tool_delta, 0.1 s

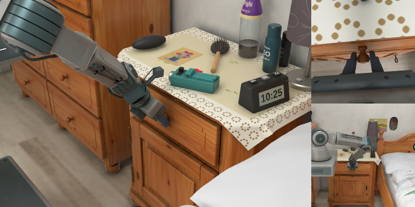R 0 684 1076, 45 82 36, 62 0 -79, 30. Camera 734, -1 50 86, 100 2 0

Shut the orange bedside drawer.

R502499502500500500524
